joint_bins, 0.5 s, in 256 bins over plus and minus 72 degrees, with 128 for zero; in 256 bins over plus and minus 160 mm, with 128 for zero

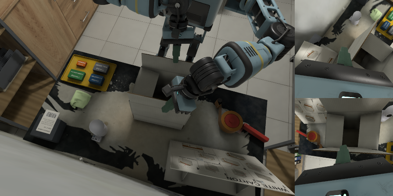R joints 124 5 -84 101 75 -85 71, 460 101 1095, 43 21 -88, 44 -90 0, 0. L joints 122 30 -87 69 98 -71 -19, 675 150 1105, 35 -35 -87, -83 -55 -11, 0. Torso joints 441. Base. Camera 901 200 1727, -35 -19 -92, -43 90 -2

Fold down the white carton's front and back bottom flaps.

127 128 122 145 114 134 140 0 123 129 126 125 128 137 108 1 128 128 128 128
